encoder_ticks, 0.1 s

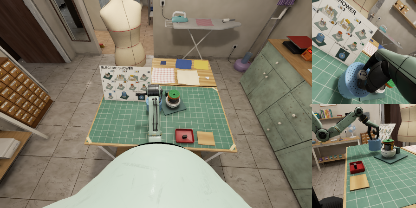R joints -4 16 105 -5 -84 7, 663 47 1026, 0 0 -100, 100 -7 0, 20, tips 20 29 148, 20 84 150, 8 53 80, -13 49 72. Torso joints 780. Camera 103 4 1750, 58 3 -81, 5 -100 0
1997,2229,3240,1989,1091,2133,20,20,29,148,20,84,150,8,53,80,-13,49,72,780

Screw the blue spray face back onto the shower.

2036,2279,3271,2048,1011,2048,5,21,48,144,22,64,145,8,53,77,-13,50,69,780
